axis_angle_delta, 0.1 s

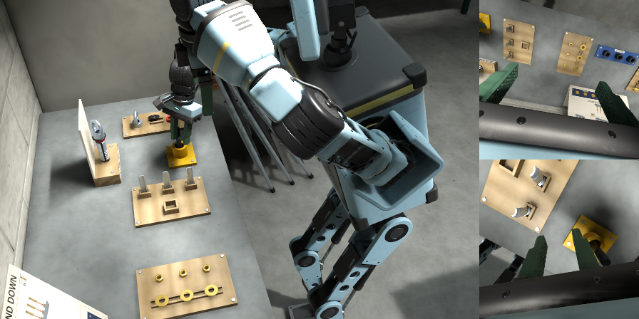R 455 -204 148, 17 14 -97, 68 -73 1, 36. L 415 121 515, 0 -1 -100, 0 100 -1, 110. Base. Camera 522 1000 1109, -15 -73 -66, -97 22 -3

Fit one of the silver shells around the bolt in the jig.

right position: -0.4 3.5 -1.0; rotation: -0.22 0.18 0.96 21.4
left position: 0.0 0.0 0.0
base: 0.0 0.0 0.0
